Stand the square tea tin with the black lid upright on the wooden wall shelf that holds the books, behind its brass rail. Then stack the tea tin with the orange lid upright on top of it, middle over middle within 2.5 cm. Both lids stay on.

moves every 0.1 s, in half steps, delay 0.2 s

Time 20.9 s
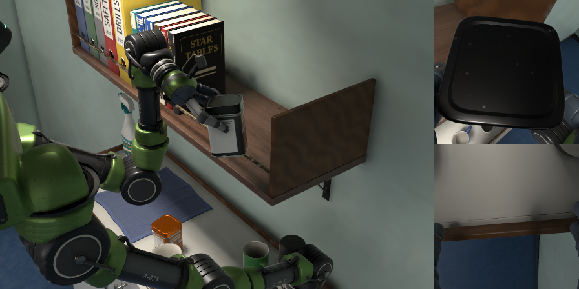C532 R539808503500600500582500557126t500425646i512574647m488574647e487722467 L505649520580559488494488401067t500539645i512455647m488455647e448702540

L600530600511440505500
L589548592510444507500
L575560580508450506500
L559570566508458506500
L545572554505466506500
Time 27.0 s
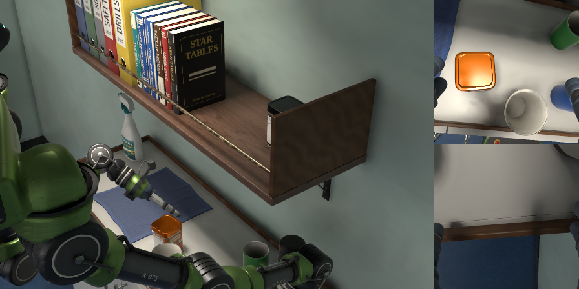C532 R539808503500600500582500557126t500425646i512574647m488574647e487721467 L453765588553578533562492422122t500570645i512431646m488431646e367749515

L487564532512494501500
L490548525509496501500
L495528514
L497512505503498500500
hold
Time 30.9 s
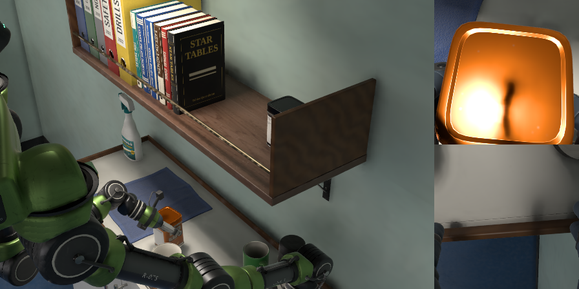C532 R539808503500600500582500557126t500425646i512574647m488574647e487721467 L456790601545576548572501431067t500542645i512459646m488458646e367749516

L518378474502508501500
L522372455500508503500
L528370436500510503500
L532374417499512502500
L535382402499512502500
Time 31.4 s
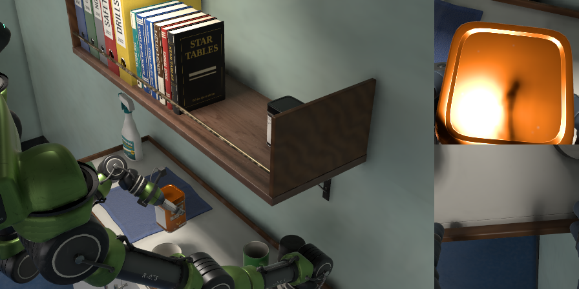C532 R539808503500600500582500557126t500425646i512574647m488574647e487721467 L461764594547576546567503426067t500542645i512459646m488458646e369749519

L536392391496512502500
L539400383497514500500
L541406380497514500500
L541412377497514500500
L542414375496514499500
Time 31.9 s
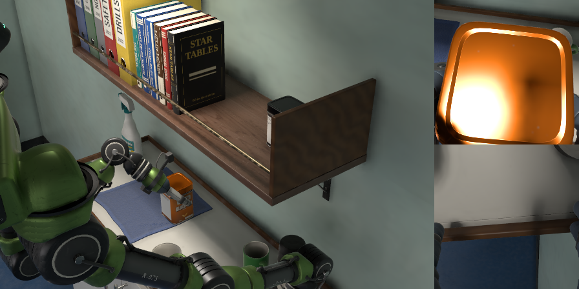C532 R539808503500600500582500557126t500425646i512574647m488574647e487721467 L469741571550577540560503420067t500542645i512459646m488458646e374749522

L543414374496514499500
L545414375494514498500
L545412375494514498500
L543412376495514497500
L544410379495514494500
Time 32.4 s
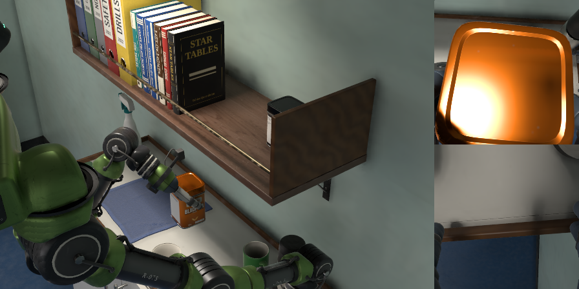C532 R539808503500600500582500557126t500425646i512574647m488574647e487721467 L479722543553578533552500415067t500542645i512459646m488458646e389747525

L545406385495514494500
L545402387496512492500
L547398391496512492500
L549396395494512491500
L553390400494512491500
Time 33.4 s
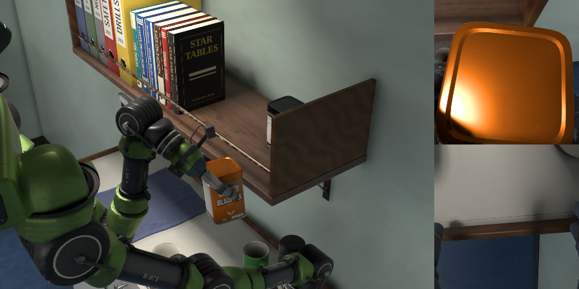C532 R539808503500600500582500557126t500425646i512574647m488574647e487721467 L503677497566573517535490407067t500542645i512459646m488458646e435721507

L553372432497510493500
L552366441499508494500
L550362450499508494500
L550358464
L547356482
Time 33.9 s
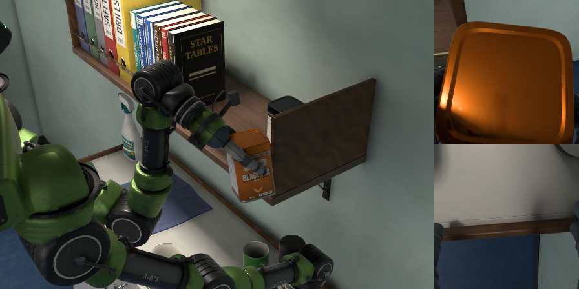C532 R539808503500600500582500557126t500425646i512574647m488574647e487721467 L516649481570571512528487405067t500542645i512459646m488458646e451695497

L546356501501500498500
L541368529501496498500
L536382557501492498500
L529406591501488498500
L522428618501484498500
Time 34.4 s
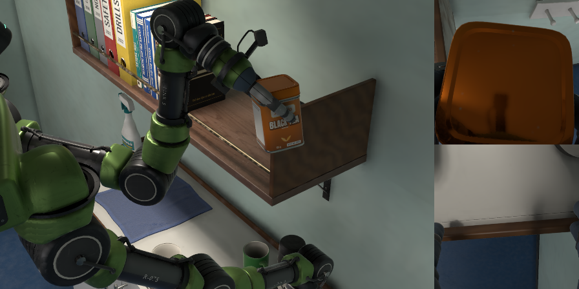C532 R539808503500600500582500557126t500425646i512574647m488574647e487721467 L527620483570570513529488405066t500542645i512459646m488458646e461666497

L517456639503480500500
L513480649504480501500
L511508650505480503500
L509530646505480506500
L511552637505482506500
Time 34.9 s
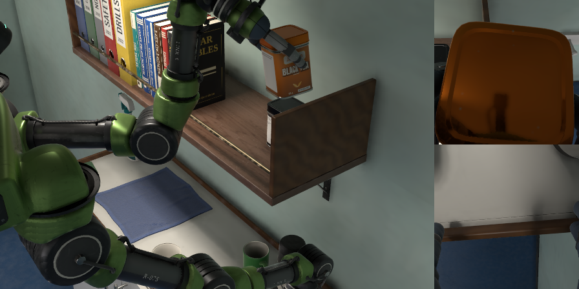C532 R539808503500600500582500557126t500425646i512574647m488574647e487721467 L532611512567570524542490410066t500542645i512459646m488458646e464656516

L513568627504484508500
L514576612504486508500
L516580599504488508500
L514578581504490508500
L513572568503492507500
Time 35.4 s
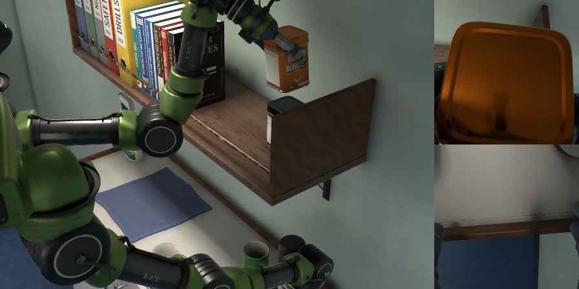C532 R539808503500600500582500557126t500425646i512574647m488574647e487722467 L536626540559573534553496415066t500542645i512459646m488458646e462666532

L511560554501494506500
L508550545502496504500
L506540533502496504500
L503530527
L501518516
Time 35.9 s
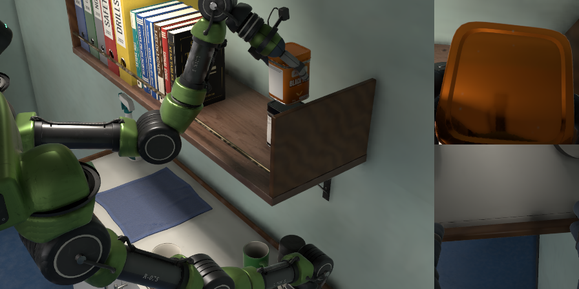C532 R539808503500600500582500557126t500425646i512574647m488574647e487722466 L539640553554575537557500418066t500542645i512459646m488458646e460674538

hold
L494498501
hold
hold
hold
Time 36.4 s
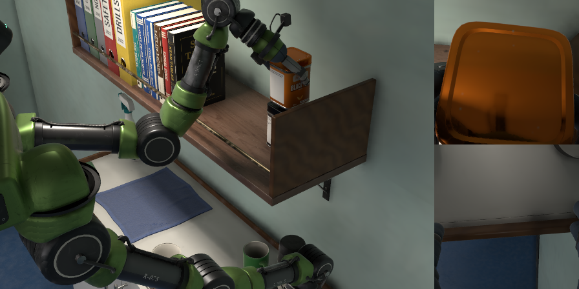C532 R539808503500600500582500557126t500425646i512574647m488574647e487722467 L540642555554575538558500418066t500542645i512459646m488458646e459676539

hold
L493496500
hold
hold
L493498500
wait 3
L496502499
L496506499
L496510499
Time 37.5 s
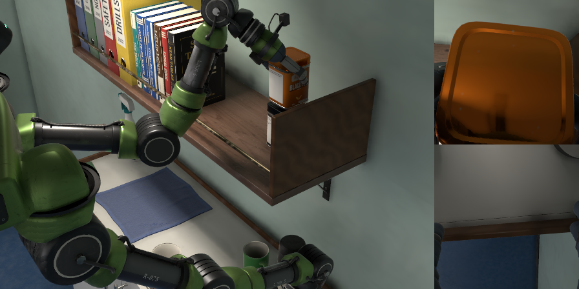C532 R539808503500600500582500557126t500425646i512574647m488574647e487722467 L539642555554575538558500418066t500542645i512459646m488458646e459676539

L496510499
L496512499
L494510501
L494510501
L494512501
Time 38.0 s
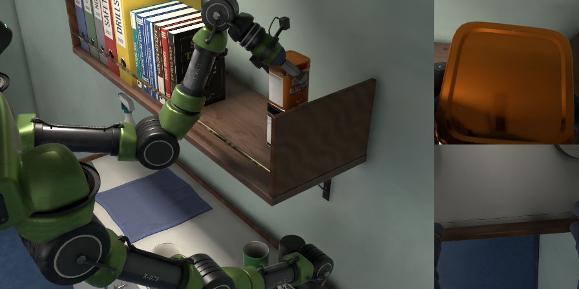C532 R539808503500600500582500557126t500425646i512574647m488574647e487722467 L540645555554575538557500418066t500542645i512459646m488458646e458679539

L496496499
hold
hold
hold
hold
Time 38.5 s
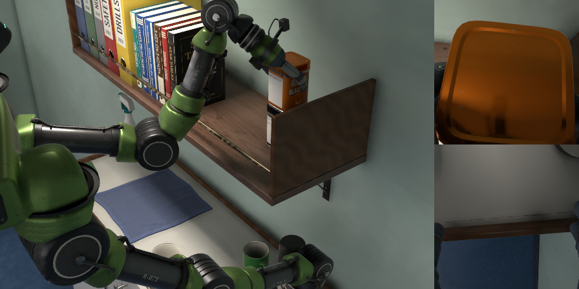C532 R539808503500600500582500557126t500425646i512574647m488574647e487722467 L540645555553575538557501418066t500542645i512459646m488458646e458678539

hold
L493498500t500481498i500516498m500516498
Lt500501500i500501500m500501500
Lt500501500i500499500m500499500
L494498498t500502500i500497500m500497500
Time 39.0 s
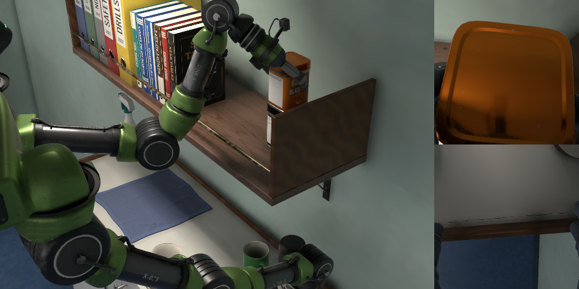C532 R539808503500600500582500557126t500425646i512574647m488574647e487722467 L539645555553575538557501418067t500543645i512459646m488458646e458679539

Lt500502500i500496500m500496500
L491498496t500507500i500492500m500492500
L481496489t500515500i500485500m500485500
L466494479498500499500t500521500i500479500m500479500
L448490466497500493500t500523501i500477500m500481501
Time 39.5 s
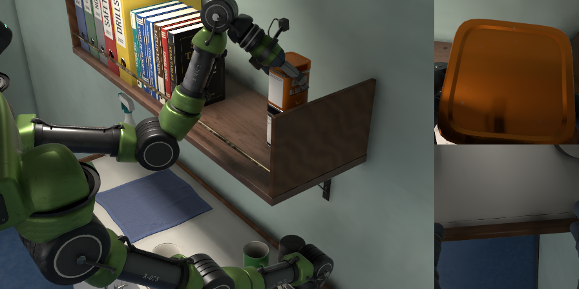C532 R539808503500600500582500557126t500425646i512574647m488574647e487722467 L539645554554575538558500418081t500550645i512452647m488451647e458679538

L430490458498502486500t500516500m500484499
L410492458501508474500m500492500
L394496467504514463500
L384504487509522460500m500499500
L383510506515528462500
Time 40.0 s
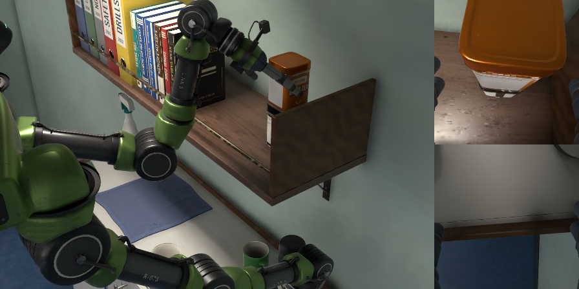C532 R539808503500600500582500557126t500425646i512574647m488574647e487722467 L526643546563569536555494417126t500575645i512426647m488426647e455690536

L391512519520528468500
L402512524525526476500
L419510521522522486500
L437506517520516492500
L461502509514510498500
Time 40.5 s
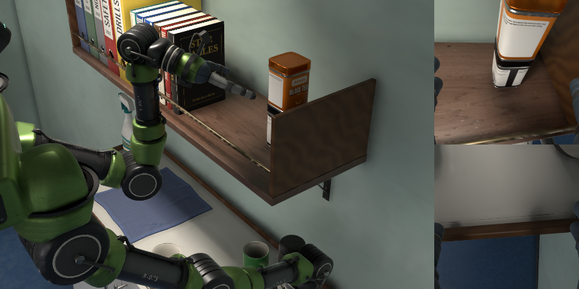C532 R539808503500600500582500557126t500425646i512574647m488574647e487721467 L503645548584546529536494407126t500575645i512426647m488426647e443707547

hold
hold
hold
hold
L496498499
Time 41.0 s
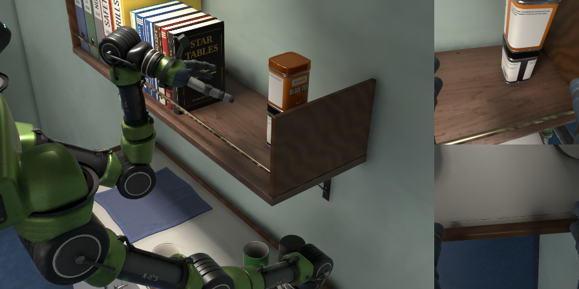C532 R539808503500600500582500557126t500425646i512574647m488574647e487721467 L497646550586542528530501405126t500575645i512426647m488426647e441708550

hold
hold
hold
hold
hold
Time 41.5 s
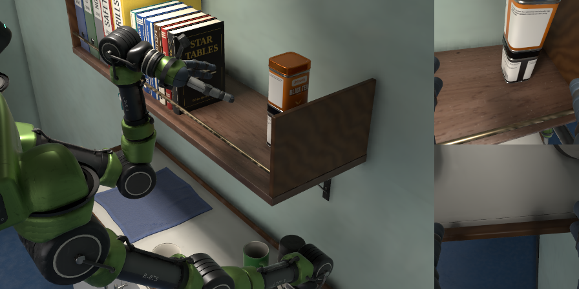C532 R539808503500600500582500557126t500425646i512574647m488574647e487721467 L497646550586542528530501405126t500575645i512426647m488426647e441708550

hold
hold
hold
hold
hold
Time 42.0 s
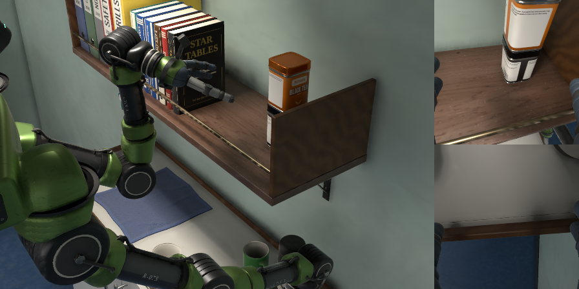C532 R539808503500600500582500557126t500425646i512574647m488574647e487721467 L497646550586542528530501405126t500575645i512426647m488426647e441708550

done
